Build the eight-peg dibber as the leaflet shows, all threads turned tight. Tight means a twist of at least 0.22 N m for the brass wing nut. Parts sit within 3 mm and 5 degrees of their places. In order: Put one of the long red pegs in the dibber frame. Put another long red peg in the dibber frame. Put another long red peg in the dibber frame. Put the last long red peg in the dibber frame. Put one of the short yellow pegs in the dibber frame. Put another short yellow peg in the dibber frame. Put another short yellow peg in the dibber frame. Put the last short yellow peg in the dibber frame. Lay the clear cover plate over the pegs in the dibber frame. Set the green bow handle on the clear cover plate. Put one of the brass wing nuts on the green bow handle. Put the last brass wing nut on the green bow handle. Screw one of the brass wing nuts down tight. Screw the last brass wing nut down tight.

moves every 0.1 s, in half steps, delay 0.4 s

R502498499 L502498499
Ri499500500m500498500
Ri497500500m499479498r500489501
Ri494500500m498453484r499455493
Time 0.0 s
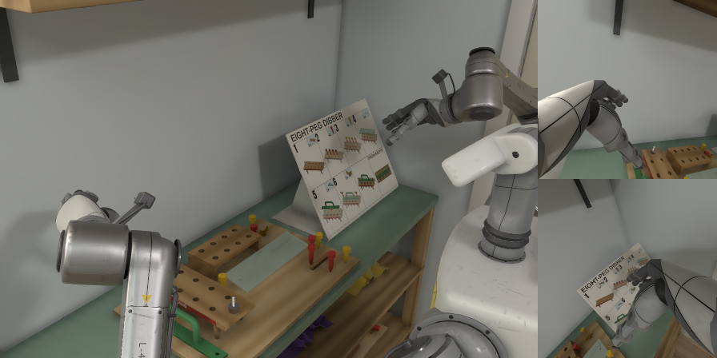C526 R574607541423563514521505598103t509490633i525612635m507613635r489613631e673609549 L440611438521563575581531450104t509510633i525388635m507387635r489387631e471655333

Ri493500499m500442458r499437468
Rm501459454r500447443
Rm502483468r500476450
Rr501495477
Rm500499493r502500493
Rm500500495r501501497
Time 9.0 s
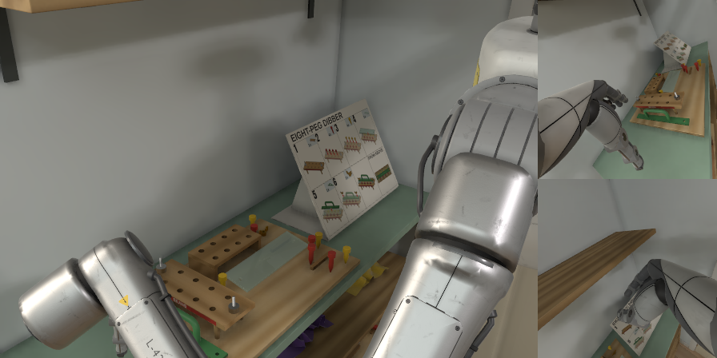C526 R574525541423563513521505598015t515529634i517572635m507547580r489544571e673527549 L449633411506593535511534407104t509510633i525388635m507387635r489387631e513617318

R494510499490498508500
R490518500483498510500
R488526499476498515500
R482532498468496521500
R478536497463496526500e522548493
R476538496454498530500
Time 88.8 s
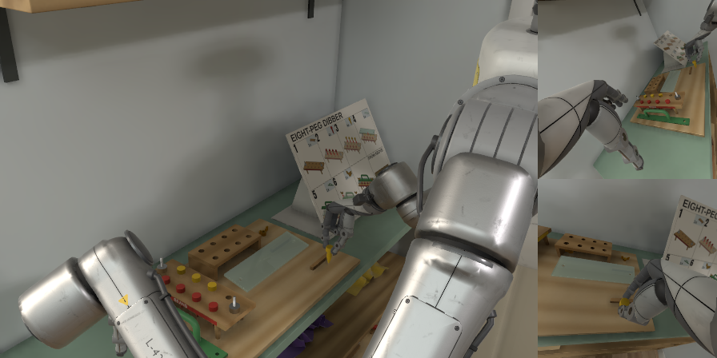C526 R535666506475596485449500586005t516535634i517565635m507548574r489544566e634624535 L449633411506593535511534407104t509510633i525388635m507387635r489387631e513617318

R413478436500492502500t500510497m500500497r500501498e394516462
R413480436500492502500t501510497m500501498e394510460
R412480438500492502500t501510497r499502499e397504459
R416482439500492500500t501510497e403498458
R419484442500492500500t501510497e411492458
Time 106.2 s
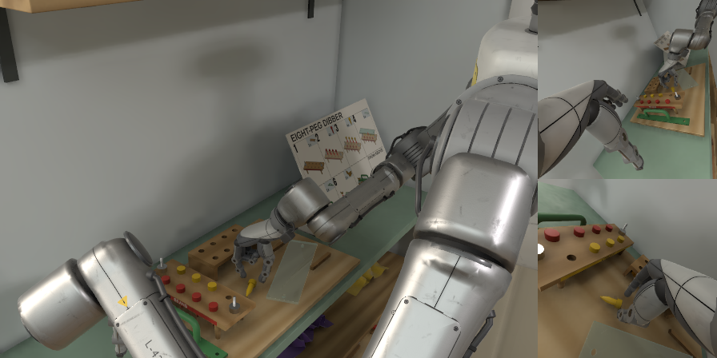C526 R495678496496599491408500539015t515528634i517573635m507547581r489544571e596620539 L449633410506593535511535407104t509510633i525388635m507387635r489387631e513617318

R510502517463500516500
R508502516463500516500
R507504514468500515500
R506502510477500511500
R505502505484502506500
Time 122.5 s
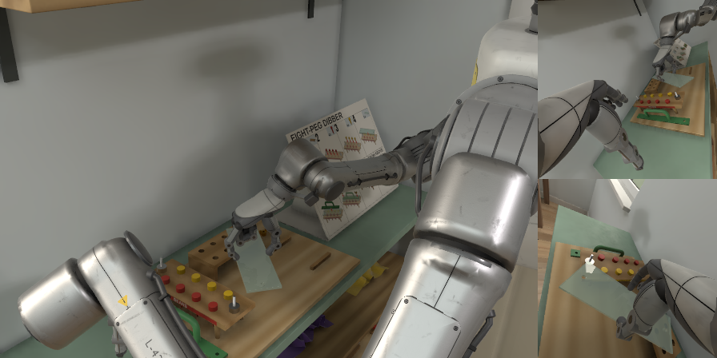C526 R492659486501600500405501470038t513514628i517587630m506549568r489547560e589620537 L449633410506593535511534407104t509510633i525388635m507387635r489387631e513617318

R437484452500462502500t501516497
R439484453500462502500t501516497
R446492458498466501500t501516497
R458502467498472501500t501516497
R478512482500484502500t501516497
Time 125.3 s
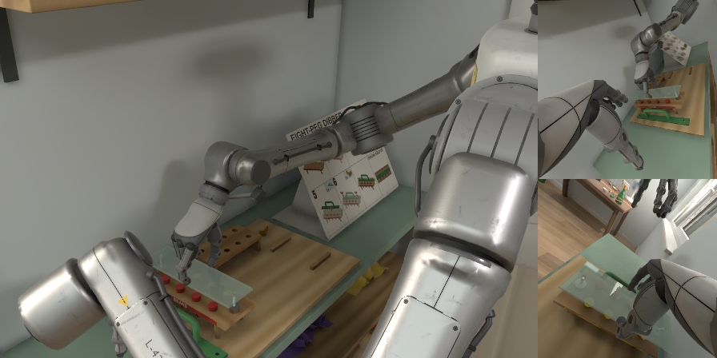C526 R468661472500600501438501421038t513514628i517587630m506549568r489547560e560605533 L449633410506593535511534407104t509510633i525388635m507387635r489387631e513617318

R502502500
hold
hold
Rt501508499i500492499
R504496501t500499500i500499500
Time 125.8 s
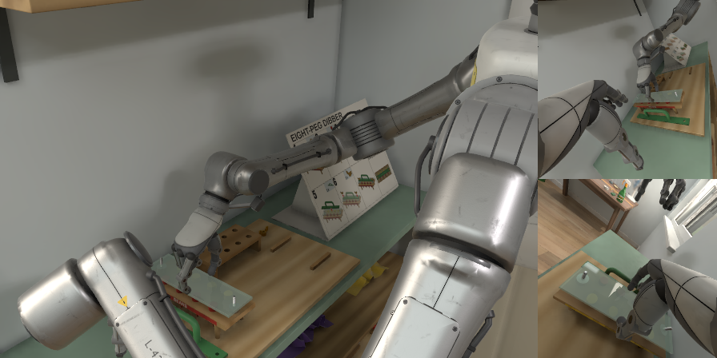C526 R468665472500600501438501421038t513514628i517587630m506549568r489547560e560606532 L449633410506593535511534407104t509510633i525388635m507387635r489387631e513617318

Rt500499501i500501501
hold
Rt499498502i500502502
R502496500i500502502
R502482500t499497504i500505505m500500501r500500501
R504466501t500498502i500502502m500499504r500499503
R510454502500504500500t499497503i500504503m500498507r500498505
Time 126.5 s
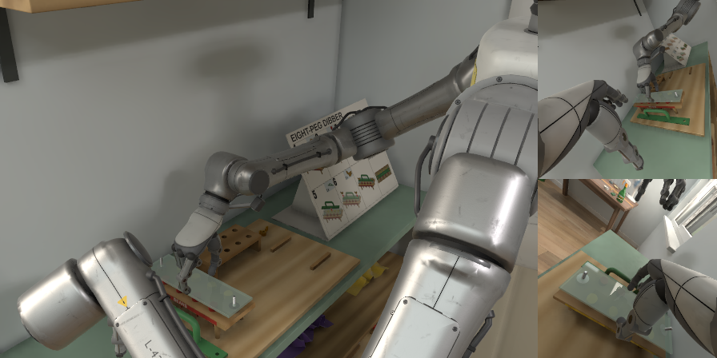C526 R468665472500600501438501421039t513513629i517588630m506549568r489547560e560606532 L449633410506593535511534407104t509510633i525388635m507387635r489387631e513617318

R519452507500510502500t499494501i500506501m500498508r500499506
R533472516497522505500t499491501i500509501m500500506r500499506
R546498521496532507500t498489500i500510500m500500505r500499505
R554514525498536508500t498489500i500510500r500498504
R556520524498536510500m500500502r500499502
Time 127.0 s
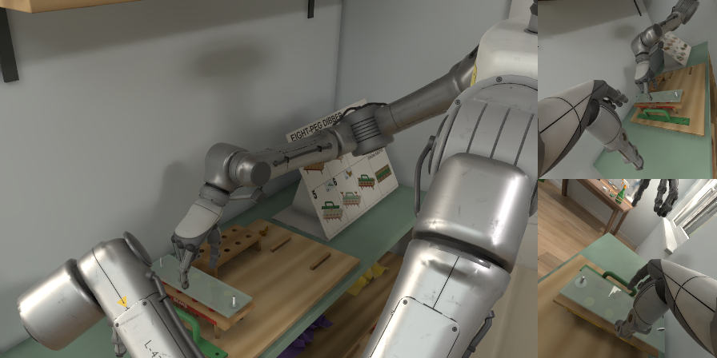C526 R469658473500600501436501423046t512509633i517594635m506547573r489545564e562604535 L449633410506593535511534407104t509510633i525388635m507387635r489387631e513617318

R556522526498538510500m500500501
R556522524498538510500
R556520524498536508500
R556522526498536508500
R556522526498538510500
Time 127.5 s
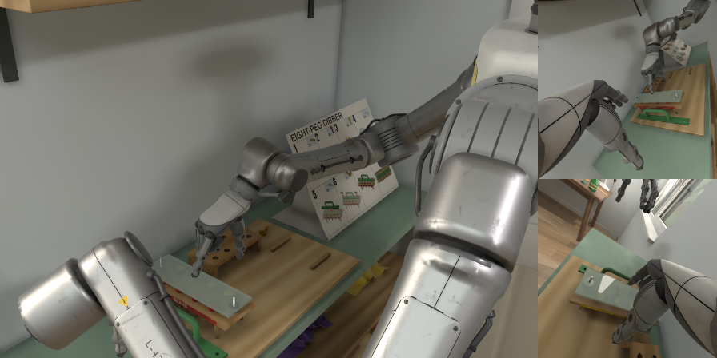C526 R481658479493600499417493445068t509494634i517609635m506547579r489543571e584617537 L449633410506593535511534407104t509510633i525388635m507387635r489387631e513617318

R556522524498538510500
R556520524500538510500
R556522524500538508500
R556522524498538508500
R554522523498538510500
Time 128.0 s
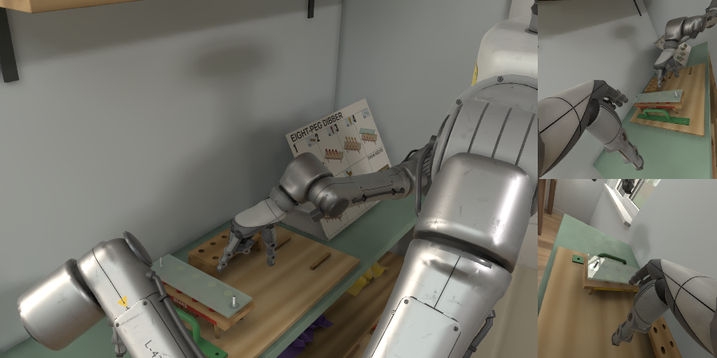C526 R495664485484599500404485477068t509493634i517609635m506547580r489544571e608631527 L449633410506593535511534407104t509510633i525388635m507387635r489387631e513617318

R554522523500538510500
R553522521500536508500
R543518519499528506500
R530512513499518504500e529504464
R515506506501510502500e512502482
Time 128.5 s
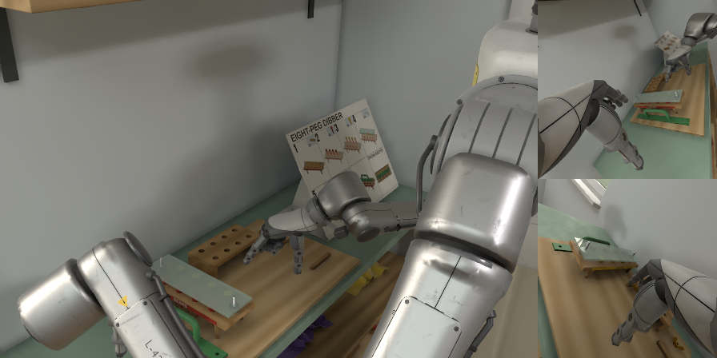C526 R508669492477597504404476512068t509493634i517609635m506547580r489544571e630640508 L449633410506593535511534407104t509510633i525388635m507387635r489387631e513617318

hold
hold
hold
hold
Rt502513503i501508497m500500506r500500502
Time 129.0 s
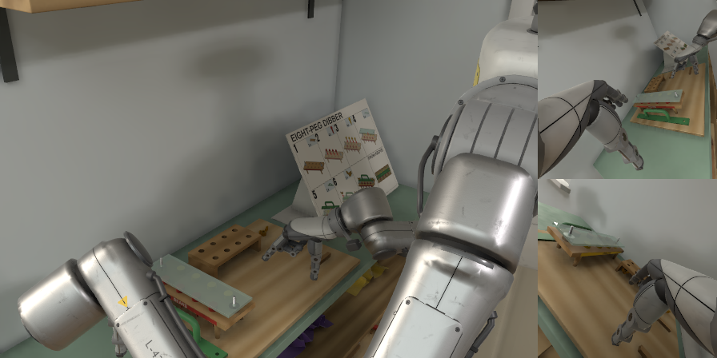C526 R516672496474596508409472530068t509493634i517609635m506547580r489544571e638641498 L449633410506593535511534407104t509510633i525388635m507387635r489387631e513617318

Rt507542504i504522491m499511534r500499517
Rt513575493i509536479m497558555r496527551
Rt518592469i510533477m498605531r493583550
Ri508524479m500604493r492605518
Rr496580485
Rt503511490r499533481
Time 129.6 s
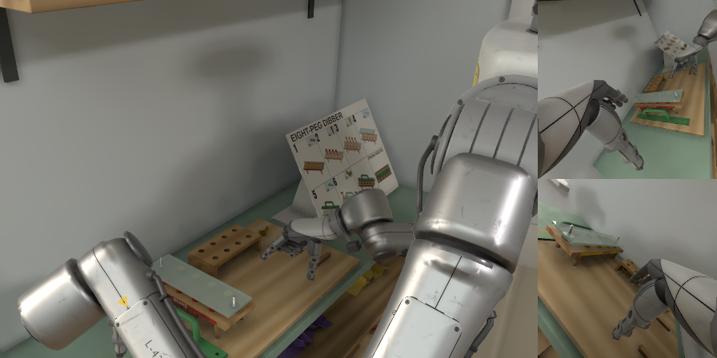C526 R516672496474596509409472529052t513519638i519624629m506551604r490542583e638641498 L449633410506593535511534407104t509510633i525388635m507387635r489387631e513617318

Rt502507492m500505494r500511490
Rt501505495r500506493
Rt499494506i498495506m499495505r500503497
Rt491461528i493482517m499453525r500481513
Rt484424535i490471523m500402511r504424520
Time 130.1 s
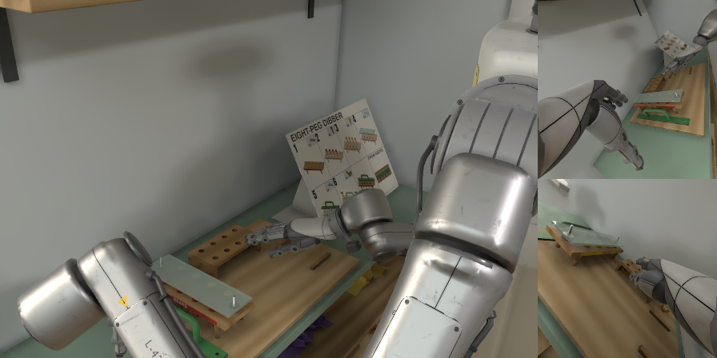C526 R516672496474596509408472529043t529600606i529655605m505664612r481651611e638641498 L449633410506593535511534407104t509510633i525388635m507387635r489387631e513617318

Rt482403521i490470519m502396469r507395484
Ri494474513m503434449r507418448
Rm502479463
Rt498482496i500493503
Rm500499494r500500493
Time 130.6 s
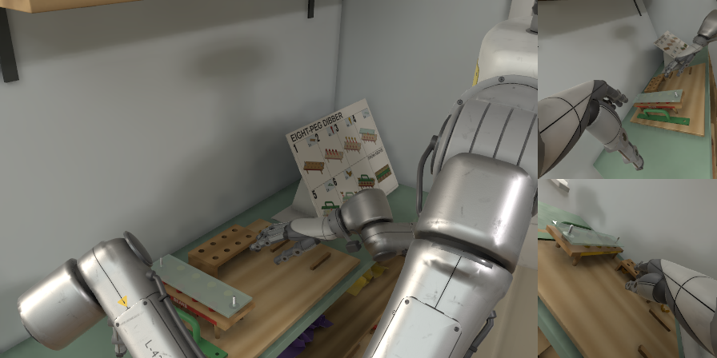C526 R516672496474596509408472529042t519551635i520632625m504588632r484602629e638641498 L449633410506593535511534407104t509510633i525388635m507387635r489387631e513617318

Rm500500495
Rr500500499
hold
R503496503t501506501i500493501 L503500505500502500500t500497501i500503501m500503500r500503500
R503488505t502509501i500489501 L505504512502506500500t501494501i500507501m500507500r500507500
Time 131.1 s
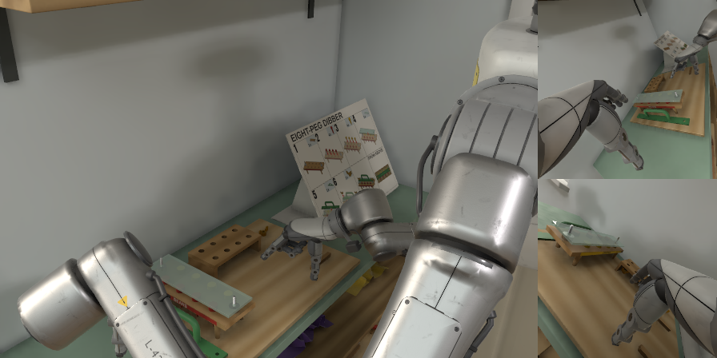C526 R516672496474596509408472529072t509491633i516612634m507547582r489544572e638641498 L449633410506593535511534407104t509510633i525388635m507387635r489387631e513617318

R499482514498502500500t502511501i500488501 L508508525504512501500t501491500i500509500m500510500r500509500
R494482534496508499500t502511500i500490500 L512514538506520501500t502490500i500510499m500510500r500510500
R492488551494514501500t502510500i500490500 L514520546506526501500t502491499i500509499m500510500r500510500
R489494563494518501500t502510500i500490500 L513522550508528502500t502491500i500510500m500510500r500511500
R488498569494520499500t502510500i500489500 L515522551508528502500t502490500i500510500m500511500r500511500
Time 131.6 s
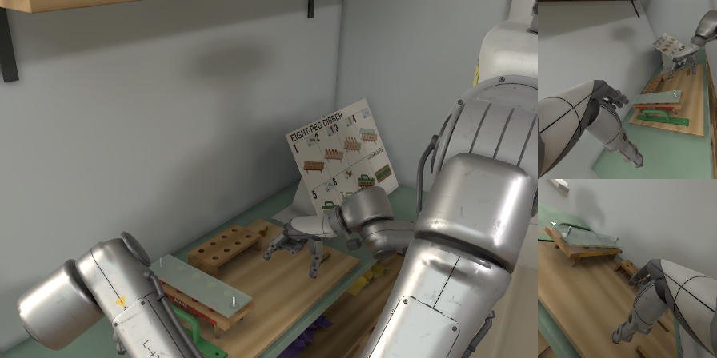C526 R516670497474596508409473530058t510499634i517601635m507547580r489544572e638641499 L450634413508593536507536407092t510503634i525395636m506394635r489394631e512618320

R487500571494520499500t502510500i500489500 L513522550508526502500t502489500i500510500m500511500r500511500
R487498573496520501500t502510500i500489500 L513522550506526501500t502489500i500510500m500511500r500511500
R489498573496520501500t501508500i499489500 L515522549506526501500t502489500i500511500m500511500r500511500
R489500571494520501500t501507500i499489500e472498522 L515522549508526502500t501491500i500511500m500511500r500511500
R487500571494520501500t501507500i500494500 L513522550507528504500t501491500i500505500m500505500r500505500
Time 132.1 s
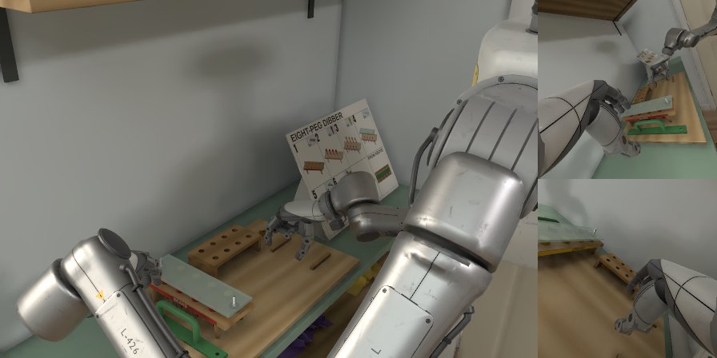C526 R512669514476597506414476546034t513515634i517584636m507547580r489544572e632641503 L453641426516590540483542411061t512488634i525411635m506411635r489411631e504620331

R487500571494520501500t501509500i500494500 L513522550507528504500t500498500i500504500m500505500r500504500
R487498571496520499500t500501500i500497499 L513520550508526502500t500498500i500503500
R487500571496520499500t500504499i501490498m500500499r500500499 L513522548506524501500i500501500m500501500
R488500569494518501500t500501500i500498500m500500501r501500500 L514524545506524501500t501488498i499506499m500503499
R489500561494516501500t501504500m500500501 L512524538504518501500t500499500i500501500m501500500
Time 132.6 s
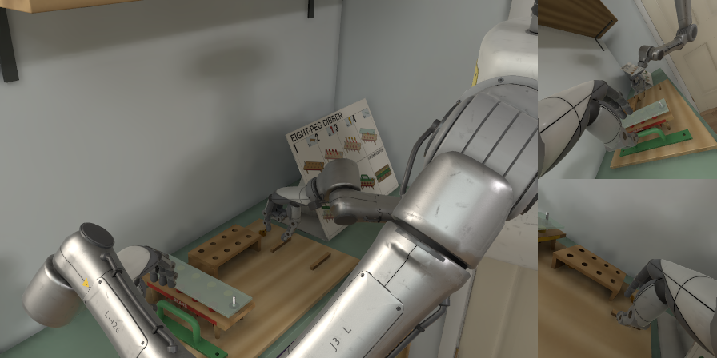C526 R508669533477597505425479562015t515527634i516571636m507547580r489544572e625641507 L456648440524588540460547421034t515474634i525424635m506424635r489424631e497621346

R493504548498514500500 L508528529t500497500i500503500m500502500
R495510528500508500500t500503499i500497499 L507530520500502502500t499504501i501498500m500499500
R500516510500504500500t501509498i502490497m500500497r499500497 L508530516i500498500
R502514500t500501500i500501500m500501500r499500500 L507526514m500499500
R502510499t500502500i500499500m500501500 L503520511
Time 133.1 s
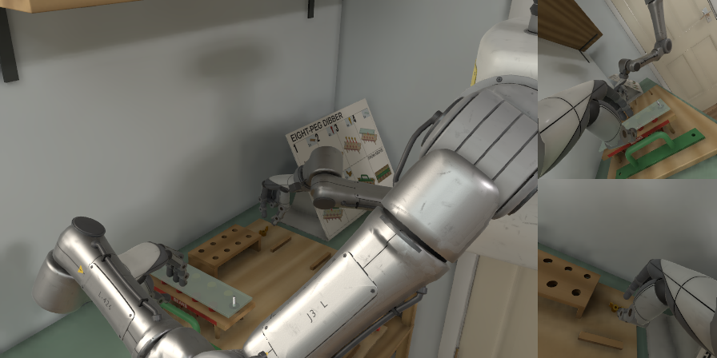C526 R504670550478598503435483574009t515532634i516567636m507547580r490544571e617640511 L459655451531586539447550432027t515470633i524428635m507427635r489425631e492621360

R502506499t500497502i499506502m500500502 L504512507
L503504503
R500500498
Rt500499500
hold
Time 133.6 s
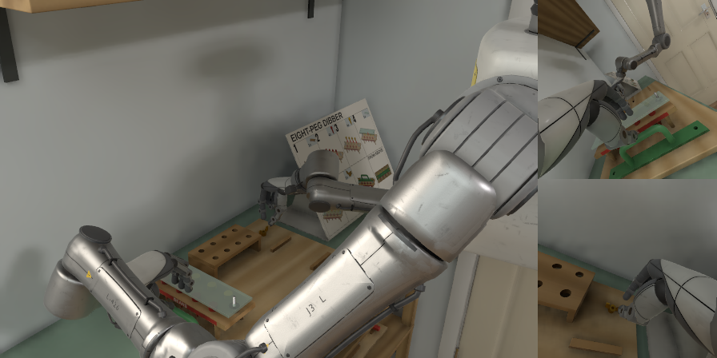C526 R504674552478598504437483575004t516535634i517564635m507547580r489544571e616640510 L460662455531587539447550432030t515472634i524426635m507426635r489425631e493622364

R502498500
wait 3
L502504499
L500512498
L501522496
L501528496
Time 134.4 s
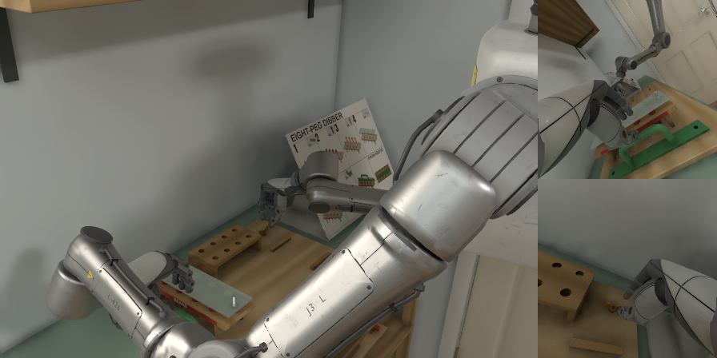C526 R503674552478598504437483575007t516533634i517567636m507547581r489544571e616640510 L460662455531587539447550432030t515472634i524426635m507426635r489425631e493622364

L501528496
L500520498500498500500
R502498499 L502512499
L502506499t500499500m500501500r500502500
Lt501496500i500504500m500505500r500505500
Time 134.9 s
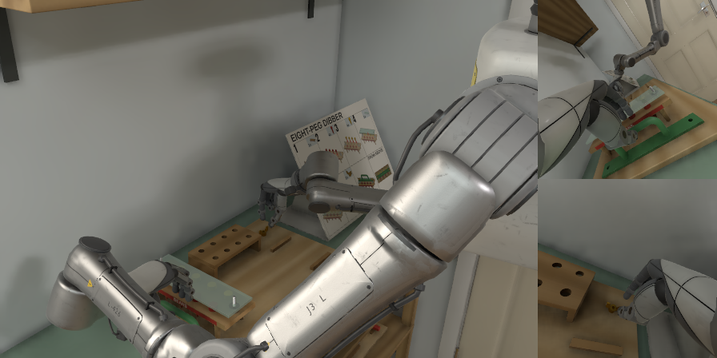C526 R503674552478598504437483575007t516533634i517567636m507547581r489544571e616640510 L459668454531587539447550432030t515472634i524426635m507426635r489425631e494623366

L502500500r500505500
Lt501496500i500504500m500505500r500505500
Lt500497500i500504500m500505500r500505500
Lt500497500i500504500m500505500r500505500
Lt500497500i500504500m500505500r500505500
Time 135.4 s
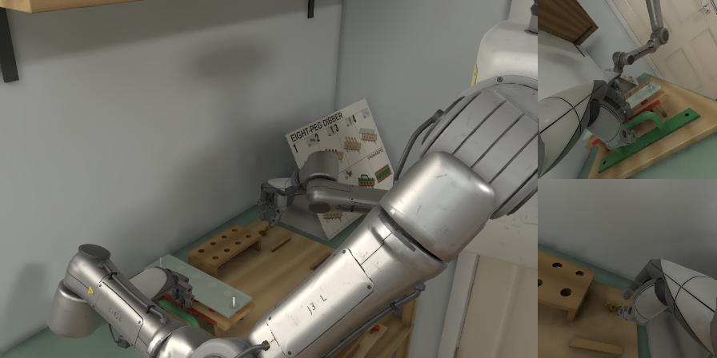C526 R504674552478598504437483575007t516533634i517567636m507547581r489544571e616640510 L459670454531587540447550431023t515469634i524429635m507430635r489430631e494623367

Lt501497500i500504500m500505500r500505500
Lt501497500i500504500m500505500r500505500
Lt500501500i500504500m500500499r500505500
L500498498i500504500m500499499r500501500
L500490498i500505500
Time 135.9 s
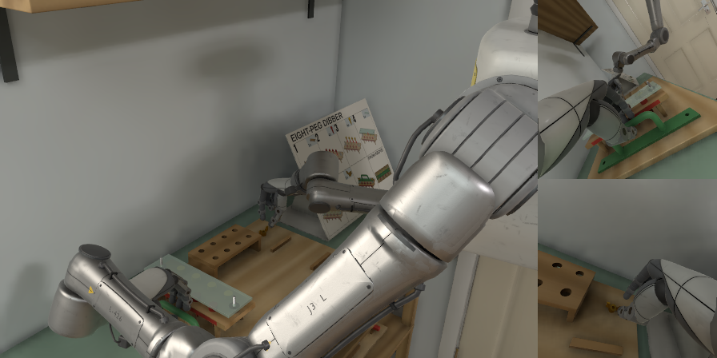C526 R503674552478598504437483575007t516533634i517567636m507547581r489544571e616640510 L459670455530587540447550431013t516465634i525435635m507437636r489437631e494623367

L502478499t501489497i499504498m500504499r500502499
L504454501t503477493i499508496m499507498r500504499
L505432503t503472489i498511494m499509497r500504498
L509414506t501480492r500503499
L514410510t498510504i501496502m501497502r500500501
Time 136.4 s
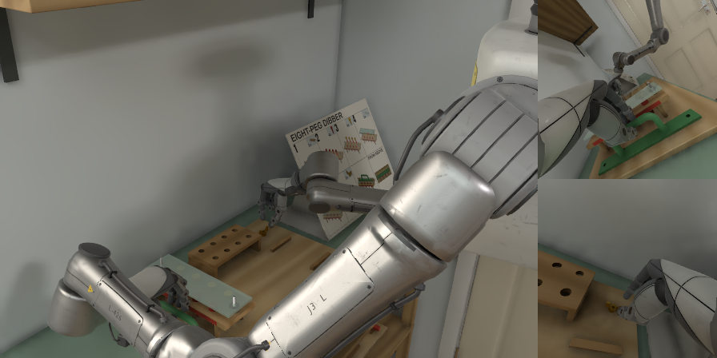C526 R503674552478598504437483575007t516533634i517567636m507547581r489544571e616640510 L459668454530587539447550431009t516464634i524441635m507438635r489440632e494623366

L512442509t498508504i501500502m501499503r500501501
L507480504t499504503m501501502
Lt500498501i500504500
Lt501496501i500504500
L502500499500500500500r500499500
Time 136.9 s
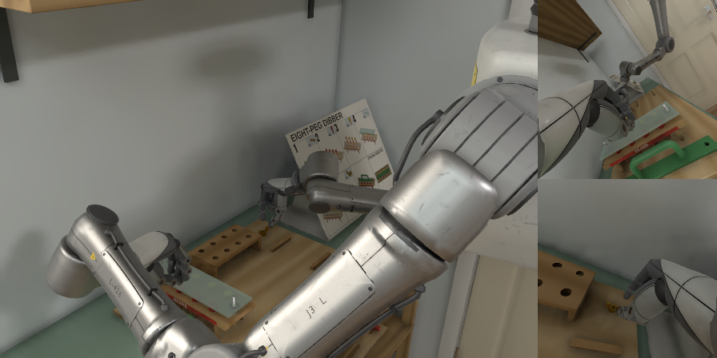C526 R504674552478598504437483575007t516533634i517567636m507547581r489544571e616640510 L461649456530587539447549431000t517457633i525440635m507442635r489443631e492621362

L502504499t499504500i500496500m500494500r500494501
L501510496t498512499i501488501m500487500r500491500
L499520496t498516499i499489499m499488499r500487500
L497526495i499487499m499487500r500491499
L495530495i499492499r500490500
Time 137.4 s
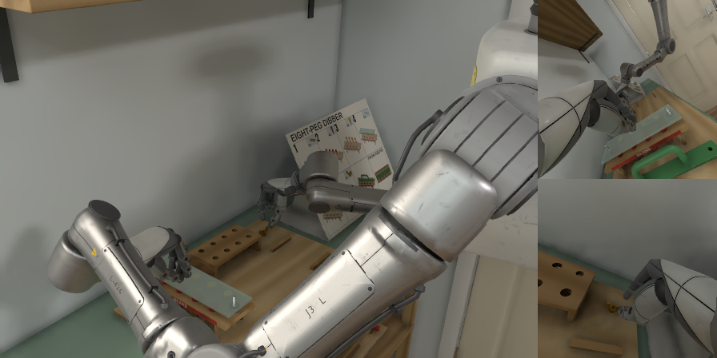C526 R503674552478598504437483575007t516533634i517567636m507547581r489544571e616640510 L461650457530587539447550431000t517456635i525443636m507444635r489443631e493621362

L495530495
L498528493
L499528494
L499530496
L499530498
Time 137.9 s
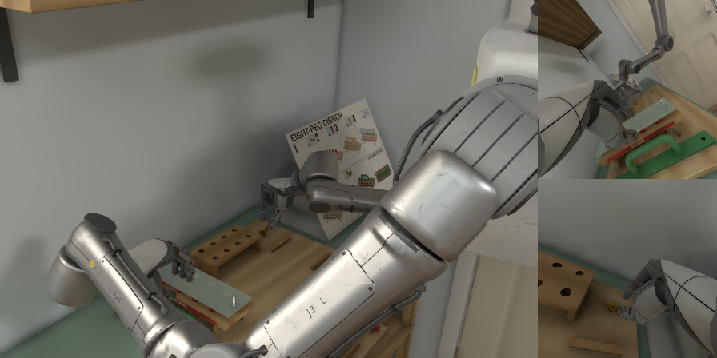C526 R503674552478598504437483575007t516533634i517567636m507547581r489544571e616640510 L460657455531587539447550431029t515472634i525427635m506426635r489427631e493622363

L500530498
L502530500
L504526501
L504520499
L502512499
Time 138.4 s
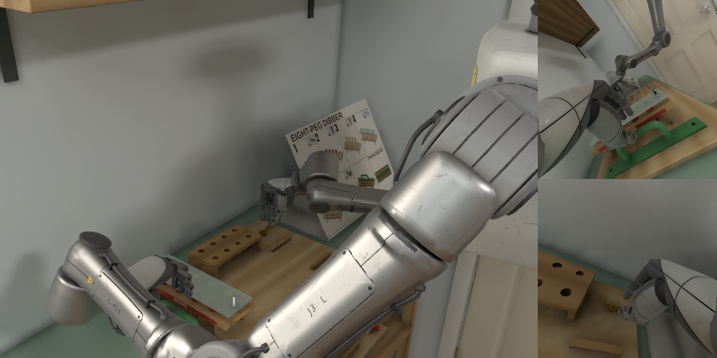C526 R503674552478598504437483575007t516533634i517567636m507547581r489544571e616640510 L459666455531587539447550431030t515472634i525427635m506426635r489426631e494623366

Lt500497500i500502500m500502500r500502500
L502500500t501495500i500504500m500505500r500505500
L502500499t501495500i500504500
L502500499t501496500i500504500m500505500r500505500
Lt501497500i500504500m500505500r500505500
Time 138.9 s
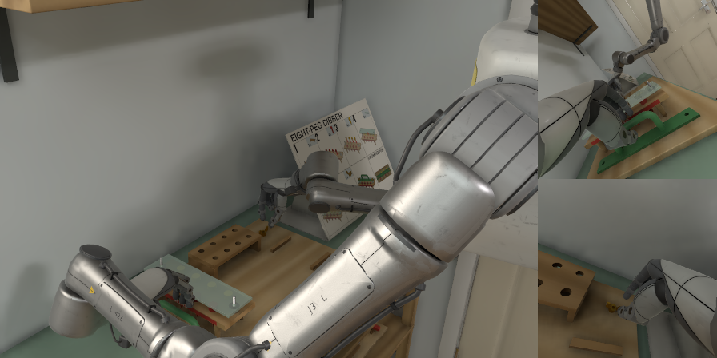C526 R503674552478598504437483575007t516533634i517567636m507547581r489544571e616640510 L459671455530587539447550431029t515472634i525427635m506426635r489426631e495623367

Lt501497500i500504500m500505500r500505500
Lt501496500i500504500m500505500r500505500
Li500504500m500505500r500505500
Lt500499500i500505500m501502500r500505500
Lt500501500i500505500m501500500r500499500
